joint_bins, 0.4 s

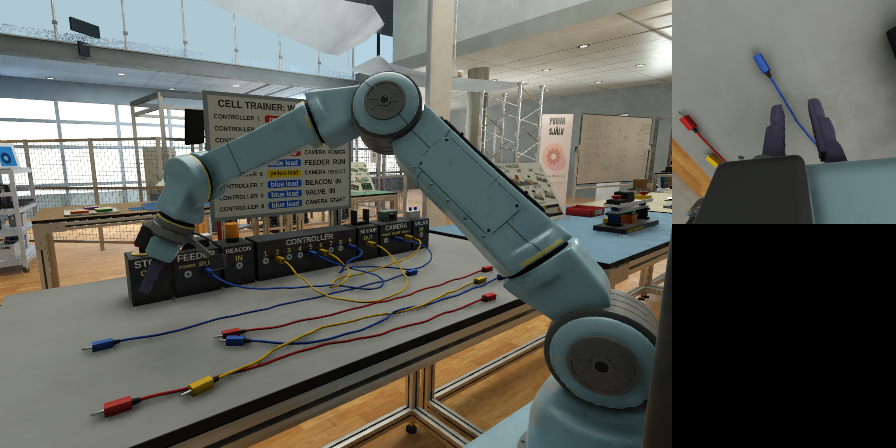R joints -19 40 28 78 -19 49 -39, 568 425 92, 16 42 -89, 93 -37 -1, 25. Torso joints 457. Base. Camera -112 507 293, 81 -56 -17, -57 -82 -1

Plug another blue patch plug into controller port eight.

120 152 145 106 118 145 84 87 128 128 128 128
